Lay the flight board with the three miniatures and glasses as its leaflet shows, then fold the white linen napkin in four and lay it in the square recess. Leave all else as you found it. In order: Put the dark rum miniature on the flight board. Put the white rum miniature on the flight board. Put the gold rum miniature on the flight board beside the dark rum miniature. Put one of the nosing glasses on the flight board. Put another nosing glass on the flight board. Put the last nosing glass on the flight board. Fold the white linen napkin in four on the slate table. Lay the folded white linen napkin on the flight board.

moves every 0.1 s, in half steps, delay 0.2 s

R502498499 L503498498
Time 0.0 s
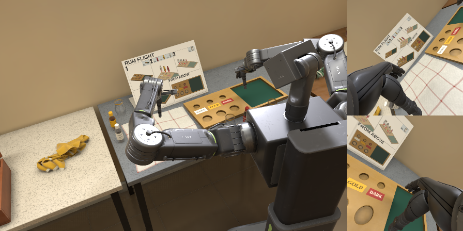C539 R567705562500600500484500599080t513490603i518589604m503590605r489590602l476588586e643646517 L465688501500600500516500401080t513510603i518411604m503410605r489410602l476412586e463645403

hold
Li501500500r500509501l500502501
Lm501500500r500536496l502520506
Li502500500m502500500r502554473l505545497
Lr502544457l506552473
Lr502521462l504533460
Ll502511468
Ll500500488
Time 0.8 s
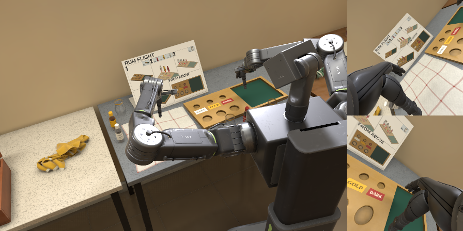C539 R567705562500600500484500599080t513490603i518589604m503590605r489590602l476588586e643646517 L466688501500600500516500401080t513510603i520411604m505410605r491463578l481457583e463645403

Lr500500498l501500498
Lr500500498l500500498
Ri501500500r500491501l500498501 Ll500500498
Rm501500500r500464495l502480506 Lr500500498
Ri502500500m502500500r502446473l505455497 Ll500499499
Rr502456456l506448473
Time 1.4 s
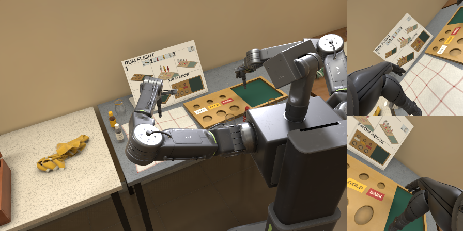C539 R567705562500600500484500599080t513490603i518589604m503590605r489584603l476586587e643646517 L466688501500600500516500401080t513511603i520411604m505410605r491467557l482468551e463645403

Rl503467461 Lr500499499
Rl502489470
Rl500500486
Rr500501496l501500495
Rl500501497 B500504500
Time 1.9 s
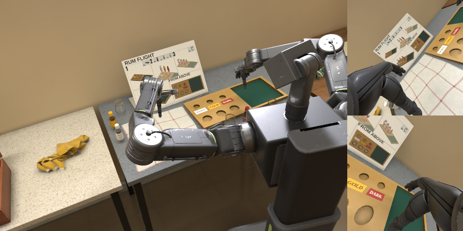C539 R567705562500600500484500599080t513489603i520589604m505590605r491533560l482532554e643646517 L466688501500600500516500401080t513511603i520411604m505410605r492466556l482467550e463645403

Rr500501497l500500499 B499514500
Rl500500499 B498527500
B497539500
B497547500
R495498496 B497551500
